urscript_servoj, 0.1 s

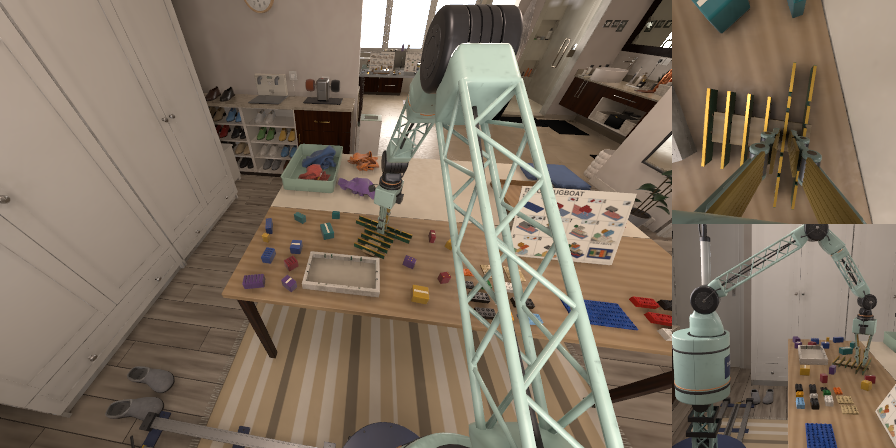R joints -7 52 92 0 35 -59, 874 107 40, 0 0 -100, 92 -40 0, 18. Torso joints 147. Base. Camera 63 221 783, 73 10 -67, 13 -99 0
servoj([-0.1263, 0.9146, 1.6103, -0.0034, 0.6180, -1.0296])
rq_move(230)
set_torso([0.147])
set_base([0.000, 0.000, 0.0000])

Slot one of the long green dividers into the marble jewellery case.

rq_move(255)
set_base([0.000, 0.000, 0.0001])
